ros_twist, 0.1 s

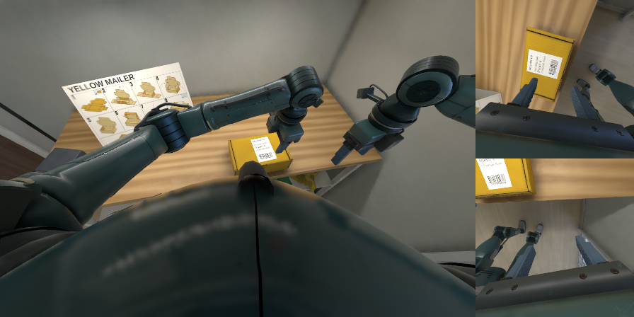R 361 -281 1027, -1 -1 -100, 43 -90 0, 80. L 428 -90 991, 17 5 -98, -93 -32 -18, 66. Base. Head 4 58. Camera 98 5 1385, 54 4 -84, 8 -100 0

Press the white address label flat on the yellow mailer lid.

right_twist: {linear: {x: 0.000, y: 0.000, z: 0.000}, angular: {x: 0.00, y: 0.00, z: 0.00}}
right_gripper: {position: 0.080}
left_twist: {linear: {x: -0.005, y: -0.002, z: 0.004}, angular: {x: 0.00, y: -0.02, z: 0.00}}
left_gripper: {position: 0.066}
cmd_vel: {linear: {x: 0.000, y: 0.000}, angular: {z: 0.00}}
head: {pan: 0.00, tilt: 0.00}
